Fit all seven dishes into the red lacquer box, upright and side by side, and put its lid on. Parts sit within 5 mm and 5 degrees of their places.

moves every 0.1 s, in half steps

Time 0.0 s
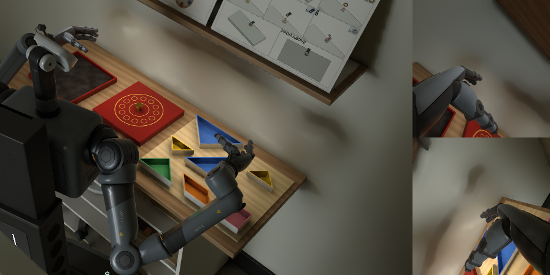C545 R553784534478509597590541517096t517487622i529606624m506607625r482607621e478825450 L424791662597515483482501402096t517513622i529394624m506393625r482393621e329830584

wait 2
Lr501511502
Lr504542495
Lr505563468
Lr504551450
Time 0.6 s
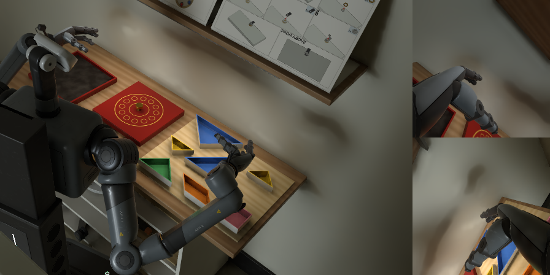C545 R553784534478509597590541517096t517487622i529606624m506607625r482607621e478825450 L424791662597515483482501402096t517513622i529394624m506393625r486438613e329830584

Lr501523457
hold
Lr500501493
Lr500499495
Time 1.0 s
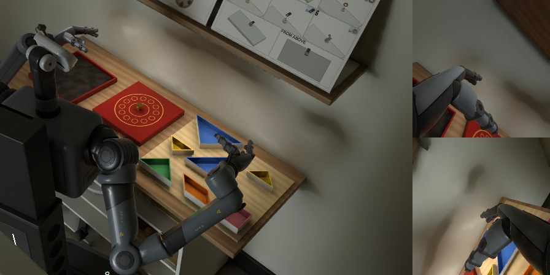C545 R553784534478509597590541517096t517487622i529606624m506607625r482607621e478825450 L424791662597515483482501402096t517513622i529394624m506393625r487461570e329830584

R495500504500498500500 L496494502498500496500t500494502i499506501m500506500
R488500512503496501500 L493486503496498491500t500489502i499511501m500512500
R475498526506492499500 L486472507493496481500t500488502i499511501m500512500
R460494537509488500500 L479456512488496470500t500488500i499512500m500512500
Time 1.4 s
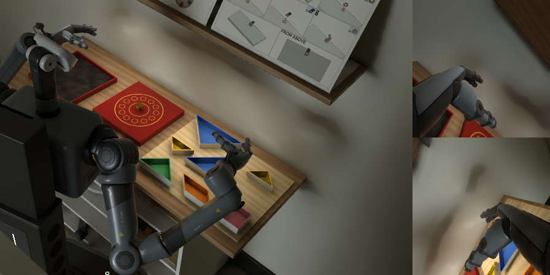C545 R550784537475507597589541520096t517487622i529606623m506607625r482607621e478827451 L422787663598507484484499401082t517503624i528405625m506404625r487460567e330832584

R445490551512484501500 L471440518485494459500t500491499i499512500m500512500
R432486561515480499500 L464424522480492450500t500491499i499511500m500512500
R422482564517476499500 L456418523478492444500t500489500i499511500m500512500
R417478562519476498500 L450418526476492441500t500488500i499512500m500512500
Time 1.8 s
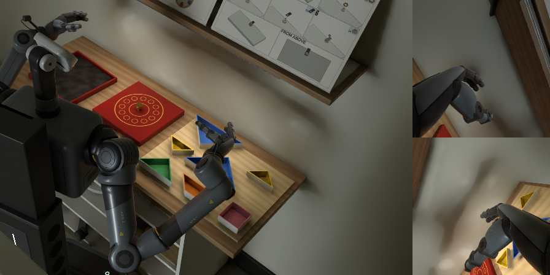C545 R535781549461497592585537537096t517487622i529606623m506607625r482607621e476832456 L414770668595471490487491401055t517491623i527419625m506419625r487460567e336836583

R425478551517478499500 L447428528473492440500t500489500i499512500m500512500
R437478539514482498500 L440434529472492438500t500490500i499513500m500512500
R453482527511486499500 L435444531471494439500t500491500i499506500m500507500
R470486516508490498500 L430454534471494440500t500491500i499506500m500505500
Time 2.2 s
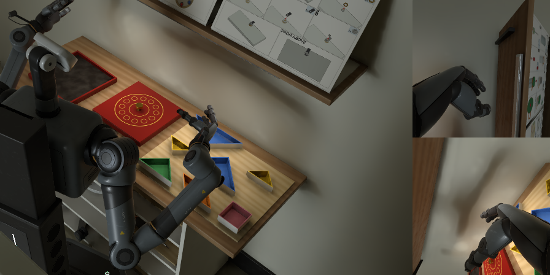C545 R521776558449488585579532552096t517487622i529606623m506607625r482607621e475836462 L400755675572431505484477404028t517478624i525434625m506433625r487460567e343839583

R484492508 L426466535470496441500t500497499i500505499m500503499
L424474536469498440500t501485496i499511497m500510497r500500498
R498500501 L424484536469498440500t500497500i500501500m500502500r500501500
R500500500 L426494535467498440500i500497501r500500501
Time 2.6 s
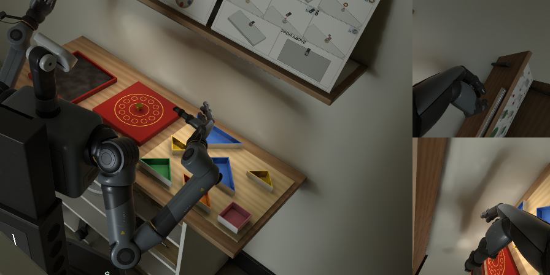C545 R518775559447486584578530554096t517487622i529606623m506607625r482607621e475836462 L382748683535410525473465410009t518466622i525442623m506440623r487460566e341838584

L428506535468498442500t500497500i500499500m500501500r500499500
L430516534470500441500t500501501i500498501m500499501r500499500
L435526536468502442500i500498500
L439534536465502441500
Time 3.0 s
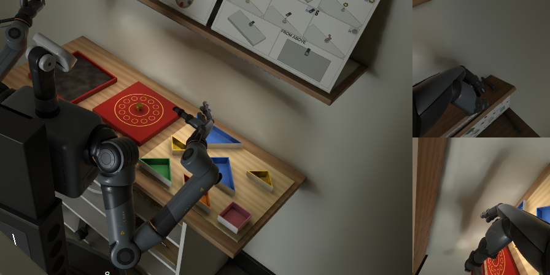C545 R518775559447486584578530554096t517487622i529606623m506607625r482607621e475836462 L365751692496411546455461420014t517468623i525437625m506438625r487459566e323827583

L445544533465502441500m500499500
L450552530465502441500
L457558525465502441500
L462562523465502441500
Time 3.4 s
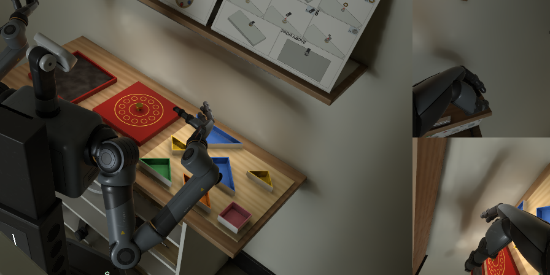C545 R518775559447486584578530554096t517487622i529606623m506607625r482607621e475836462 L353763699462435566437465430016t517470624i525436624m506437625r487459566e320824583

L471566518466500443500
L476568516466500443500
L485570511466502443500
L492574506465502441500
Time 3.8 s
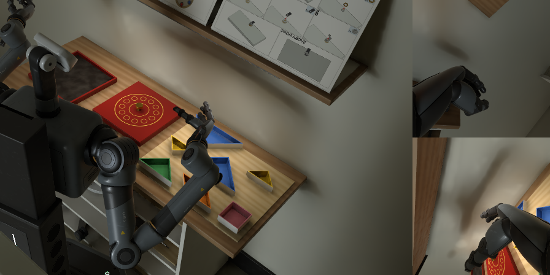C545 R518775559447486584578530554096t517487622i529606623m506607625r482607621e475836462 L347779703443475578424479438016t517470624i525436624m506437625r487459566e321826583

L500574500465500441500
L507570497464498444500
L514562491464498444500
L520550486464498444500
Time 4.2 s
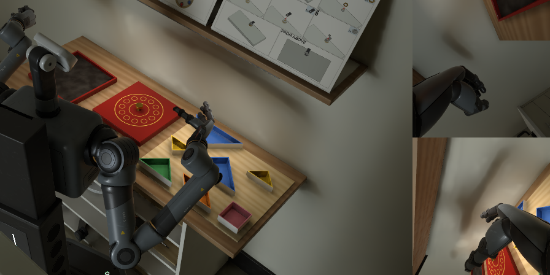C545 R518775559447487584578530554096t517487622i529606623m506607625r482607621e475836462 L348796702442521579419498441016t517470624i525436624m506437625r487459566e325829583

L526540481462496443500
L532526478462496443500
L536516474462494445500
L540506468463492447500
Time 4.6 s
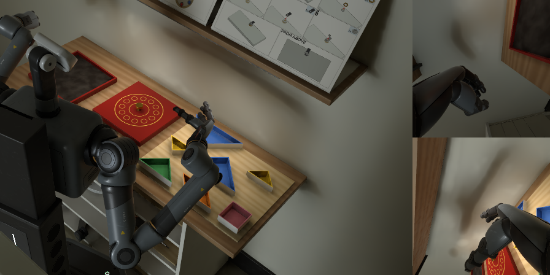C545 R518775559447487584578530554096t517487622i529606623m506607625r482607621e475836462 L356804697458563565424514437016t517470624i525436624m506437625r487459566e331830588

L543504464462492447500
L544504461461490446500
L545508461460488448500
L547510460461486450500
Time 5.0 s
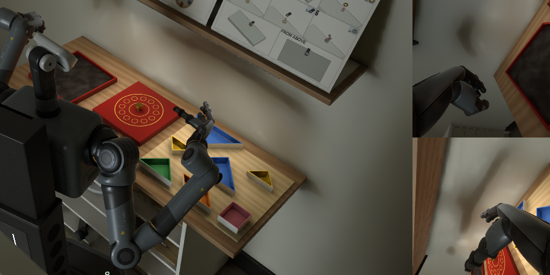C545 R518775559447486584578530554096t517487622i529606623m506607625r482607621e475836462 L367807688486590540436523426016t517470624i525436624m506437625r487459566e340832593

L544512461461482450500
L542514462463480451500e555518505
L539518466465478455500e556520497
L537522471466476456500
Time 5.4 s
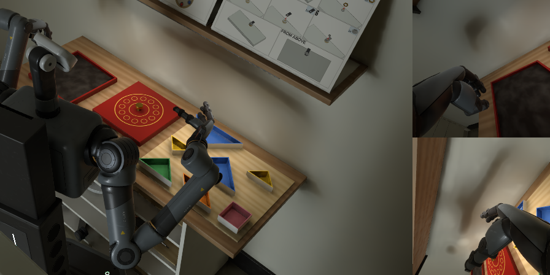C545 R518775559447486584578530554096t517487622i529606623m506607625r482607621e475837462 L377810678517597514457521412016t517470624i525436624m506437625r487459566e351835594

L533528476469476457500
L528532480470474461500
L522534485476476467500
L515532490481478474500e524518471
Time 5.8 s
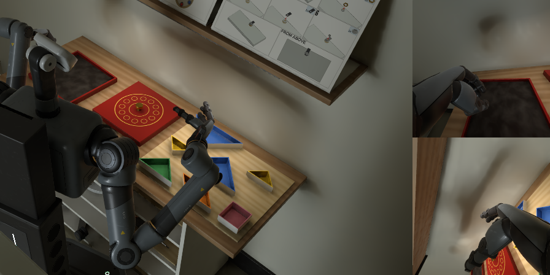C545 R518775559447487584578530554096t517487622i529606623m506607625r482607621e475837462 L384816674544590500479510403016t517470624i525436624m506437625r487459566e361840589

L511526495486484480500e505514473
L507518497491490486500e492510479
L504510498497494493500e492506488
Le497502495
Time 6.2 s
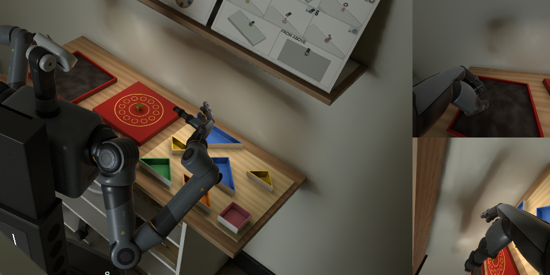C545 R518775559447487584578530554096t517487622i529606623m506607625r482607621e475837462 L386820673554584498488505401016t517470624i525436624m506437625r487459566e361843585

hold
hold
hold
R500496500 L500496500
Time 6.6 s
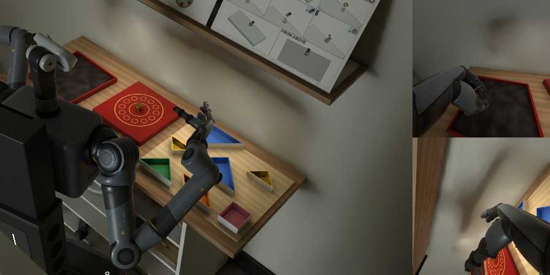C545 R518775559447486584578530554096t517487622i529606623m506607625r482607621e475836462 L386820673554584498488505401016t517470624i525436624m506437625r487459566e361842584

R500484500e500484500 L500484500e498484501
R500468500e498468501 L500468500e498466501
R499454498e503458501 L499454498e499456503
R499448498e510456497 L499448498e499456507
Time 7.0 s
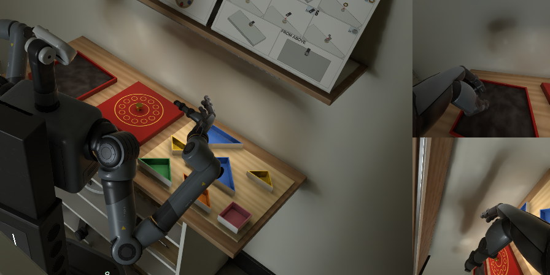C545 R518767559447486584578530554096t517487622i529606623m506607625r482607621e476831462 L386812672554584498488505401016t517470624i525436624m506437625r487459566e361837585

R500454500e506458499 L500454500e500458504
R501458502e503458501 L500458500e501458502
R500460500e498460501 L500462500e500458500
R500460500e497460499 L500460500e500460500
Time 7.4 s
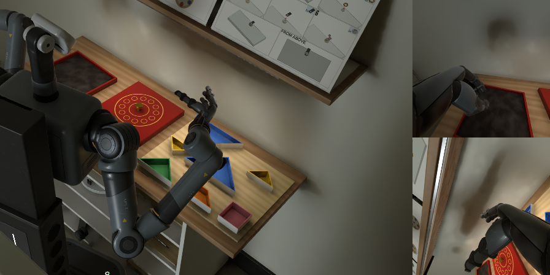C545 R518758559447487584578530554096t517487622i529606623m506607625r482607621e477821462 L386803673554584498488505401016t517470624i525436624m506437625r487459566e361827585

R500462500e497460499 L500462500e500460500
R500460500e498460501 L500460500e500460500
R500468500e490462503 L500468500e500462496
R500482500e486474502 L500482500e501472493
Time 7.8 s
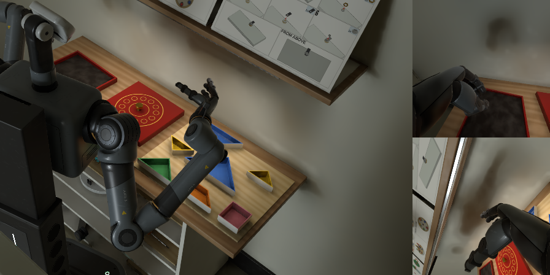C545 R518750559447487584578530554096t517487622i529606623m506607625r482607621e476813462 L386795673554584498488505401016t517470624i525436624m506437625r487459566e361819585

Re492490502
hold
hold
hold
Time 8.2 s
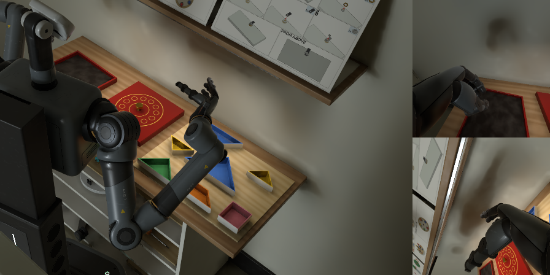C545 R519750559447487584578530554096t517487622i529606623m506607625r482607621e475812462 L386795673554584498488505401016t517470624i525436624m506437625r487459566e361818584

hold
B496500506
B485500520
L496498497 B472499539
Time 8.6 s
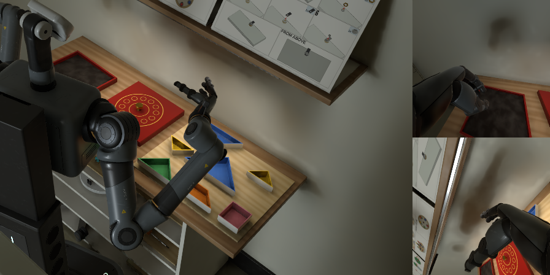C545 R516751560444487582576531557096t517487622i529606623m506607625r482607621e475812461 L380796669554584499492504400016t517470624i525436624m506437625r487459566e358818581

R492496493 L491494491 B463498554
L489494492 B459498561
B460498556
B467498545
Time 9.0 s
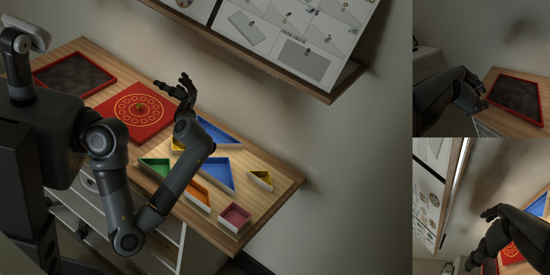C545 R498750560431486571566530569096t517487622i529606623m506607625r482607621e477812458 L345795644553584509509505401016t517470624i525436624m506437625r487459566e341817556

R506502504 B480499527
L507502505 B493500506
R505502506 B500500492
B501500485
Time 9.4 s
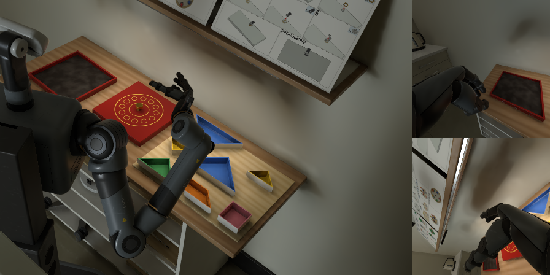C545 R497750560430487570564530570096t517487622i529606623m506607625r482607621e477812456 L343795641553584510511505401016t517470624i525436624m506437625r487459566e338818548

B500500480
B500500474
L501498497 B500500468
B500500462
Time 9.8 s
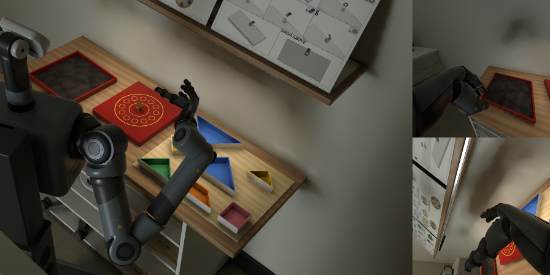C545 R503750551436486575570530565096t517487622i529606623m506607625r482607621e474812450 L356795644554584506503505400016t517470624i525436624m506437625r487459566e342817553

L504502503 B500500455
R502500499 B500500449
L501498497 B500500444
B500500439
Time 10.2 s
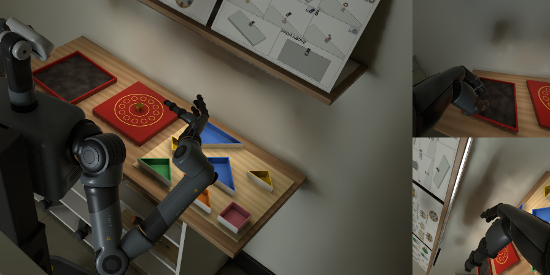C545 R511750534448486585579530553096t517487622i529606623m506607625r482607621e468812440 L381795650554584497487505401016t517470624i525436624m506437625r487459566e352818561

B500500434
L503500501 B500500430
B500500426
R499500498 B500500422
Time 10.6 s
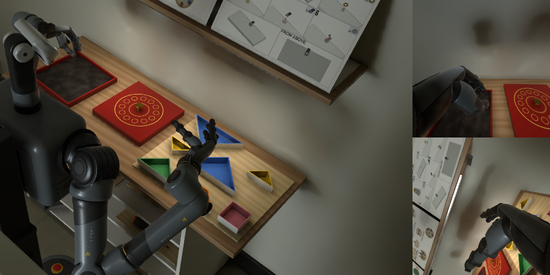C545 R518750510468487594589530535096t517487622i529606623m506607625r482607621e456812427 L416795651552584486466505406016t517470624i525436624m506437625r487459566e368818569

B500500420
R499500498 B500500418
B500500416
L500500500 B500500415
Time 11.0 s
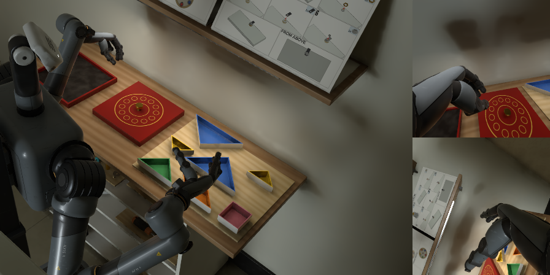C545 R520750480492487599595530512096t517487622i529606623m506607625r482607621e439812416 L455795642547584473444505417016t517470624i525436624m506437625r487459566e389818575

B500500415
B500500414
B500500415
B500500417
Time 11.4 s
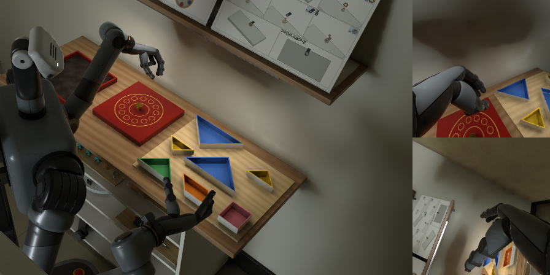C545 R513750450517486598595530488096t517487622i529606623m506607625r482607621e419812409 L492795623538584462425505434016t517470624i525436624m506437625r487459566e411818575

B500500419
B500500421
B500500424
B500500427
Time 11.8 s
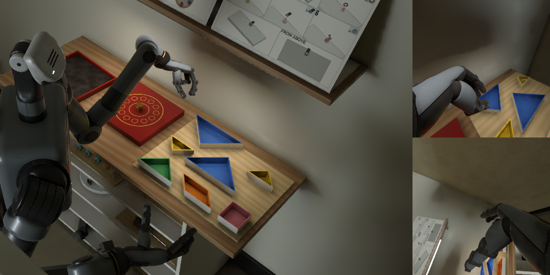C545 R501750425539486591589530466096t517487622i529606623m506607625r482607621e399812407 L521795598529584454412505453016t517470624i525436624m506437625r487459566e431818571

B500500432
B500500436
B500500441
L499500503 B500500446
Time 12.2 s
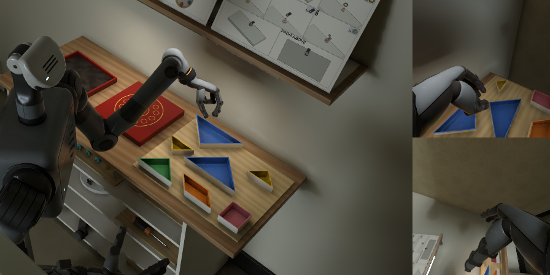C545 R487750408556487582581530450096t517487622i529606623m506607625r482607621e383812409 L539795574520584450404505471016t517470624i525436624m506437625r487459566e446818563

B500500452
R501500502 B500500458
B500500464
B500500471
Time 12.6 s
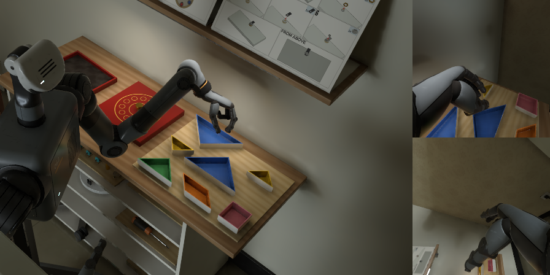C545 R477750398565487575574530440096t517487622i529606623m506607625r482607621e373812412 L548795557513584448402505483016t517470624i525436624m506437625r487459566e456817557

L499500503 B500500478
B500500484
R503498501 L499500503 B500500491
hold
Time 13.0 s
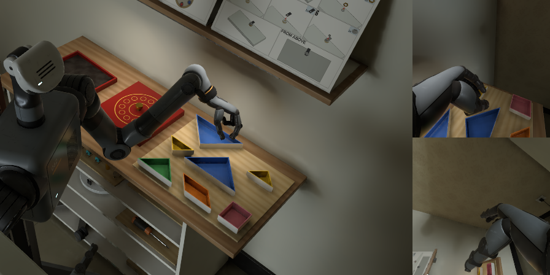C545 R473750395568487572572530437096t517487622i529606623m506607625r482607621e369812413 L551795551511584447401505487016t517470624i525436624m506437625r487459566e459817554

R501500502
hold
hold
hold
hold
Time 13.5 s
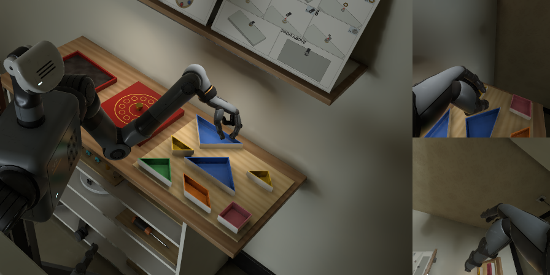C545 R473750395568486572572530437096t517487622i529606623m506607625r482607621e369812413 L551795551511584447401505487016t517470624i525436624m506437625r487459566e459817554

L511500499
L525502497
L548506495500502500500
L567510492
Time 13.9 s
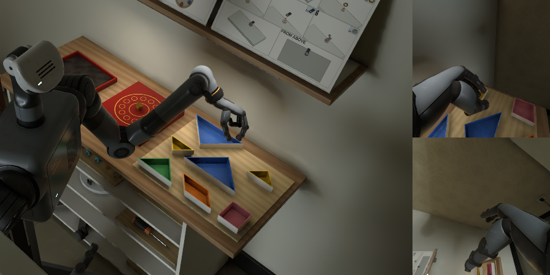C545 R473750395568486572572530437096t517487622i529606623m506607625r482607621e369812413 L558796550510584447401504488016t517470624i525436624m506437625r487459566e462816554

L588518489500502500500
L605526487
L613536486499502498500
L611546487501502497500
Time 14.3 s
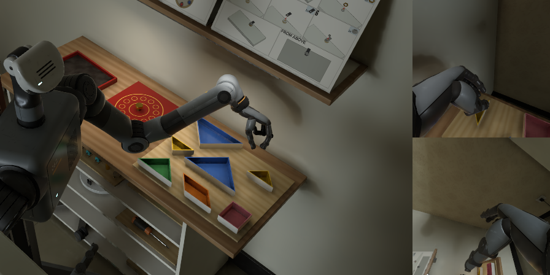C545 R473750395568487572572530437096t517487622i529606623m506607625r482607621e369812413 L581803548509584446401504490016t517470624i525436624m506437625r487459566e474808555

L597552489501502497500
L580556491
L558556492
L540552496502500499500
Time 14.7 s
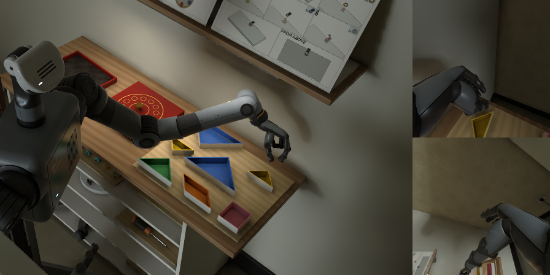C545 R473750395568487572572530437096t517487622i529606623m506607625r482607621e369812413 L596815546508584446400504491016t517470624i525436624m506437625r487459566e483801554

L521544499
L508536498
L501524497
L500514500
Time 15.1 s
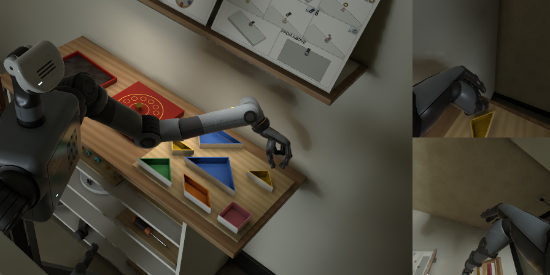C545 R473750395568487572572530437096t517487622i529606623m506607625r482607621e369812413 L598821546508584447400504491016t517470624i525436624m506437625r487459566e484800553

L500508500
hold
hold
hold
L497506504
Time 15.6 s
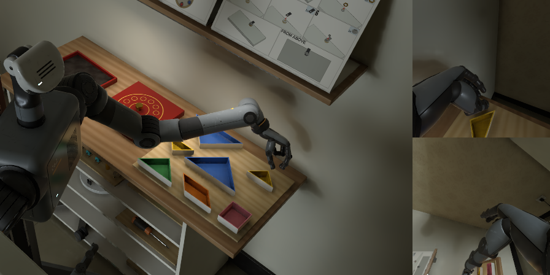C545 R473750395568486572572530437096t517487622i529606623m506607625r482607621e369812413 L599822546508584447400504491016t517470624i525436624m506437625r487459566e484800553

L496514506
L494528510500498500500
L491540513
L490550516500496500500
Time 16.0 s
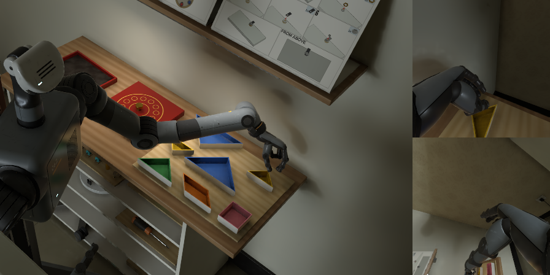C545 R473750395568486572572530437096t517487622i529606623m506607625r482607621e369812413 L597829548509584447401504490016t517470624i525436624m506437625r487459566e482802553

L492554515
L494552510
L496546506
L499538503
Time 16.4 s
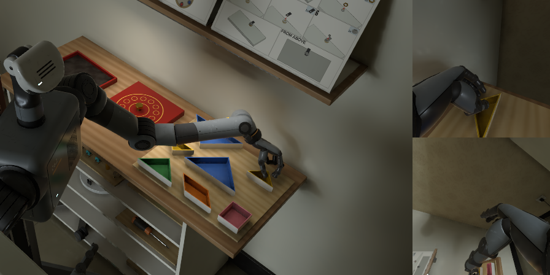C545 R473750395568487572572530437096t517487622i529606623m506607625r482607621e369812413 L596840550510584447401504489016t517470624i525436624m506437625r487459566e480804554

L498530501
L500520500
L500514500
hold
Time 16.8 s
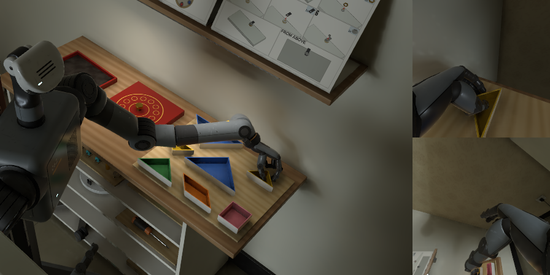C545 R473750395568487572572530437096t517487622i529606623m506607625r482607621e369812413 L596844550510584447401504489016t517470624i525436624m506437625r487459566e480804554

hold
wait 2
Lt500497500i500502500m500503500
Lt500494500i500504500m500505500
Li500504500m500505500
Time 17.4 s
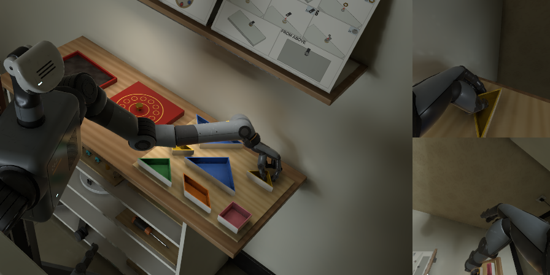C545 R473750395568486572572530437096t517487622i529606623m506607625r482607621e369812413 L596844550510584447401504489010t517466624i525439624m506440625r487459566e480804554

Lt500495500i500504500m500506500
Lt500495500i500504500m500506500
Lt500495500i500505500m500506500
Lt500498500i500505500m500501499
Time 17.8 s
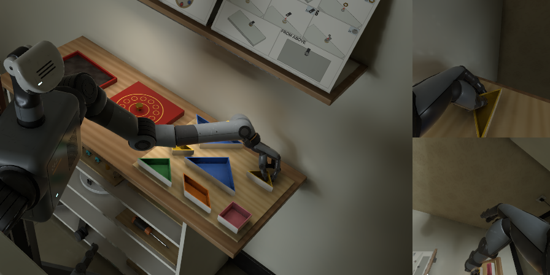C545 R473750395568486572572530437096t517487622i529606623m506607625r482607621e369812413 L596844550510584447401504489001t517462624i524444625m506445626r487459566e480804554

L500494500t500500499i500505500
L500488500t501490497i500503499m500506497
L500476500t503474489i499510495m500514494r500500498
L498464501t505461480i499516492m500519490r500500497
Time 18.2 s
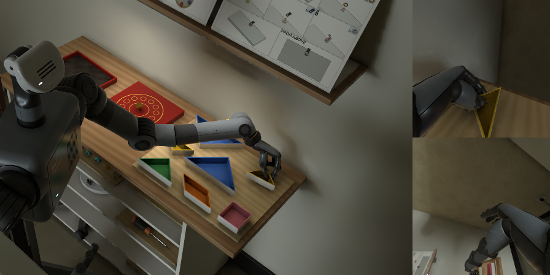C545 R473750395568487572572530437096t517487622i529606623m506607625r482607621e369812413 L596840550510584447401504489000t517460624i524445624m506447625r487459565e480804554

L492452506500496500500t506459476i498519490m500520488
L480446514500494500500r500500497
L464448526498490501500r500500497
L447454538498486501500t509461477e457532503
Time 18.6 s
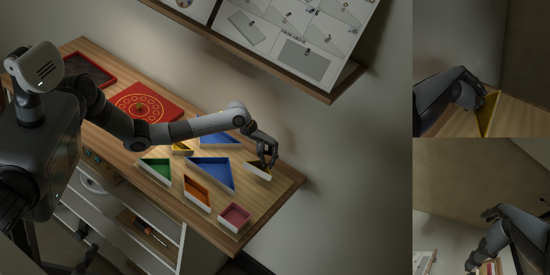C545 R473750395568486572572530437096t517487622i529606623m506607625r482607621e369812413 L590830554513584448402504483000t515460623i524446624m506447625r487459562e476807555

L429462552500480500500r500500497
L415468563500476500500
L407474569498474501500
L403478571498474501500r500499498
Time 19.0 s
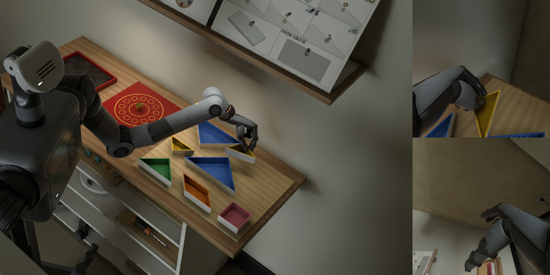C545 R473750395568486572572530438096t517487622i529606623m506607625r482607621e369812413 L572823568523584451407505465000t515460623i524446624m506447625r487459559e462816555

L400482574500472500500
L400484574500472500500e416522520
L400486574499472503500i498519490r500499498e416516523
L400490574499472503500e413510526
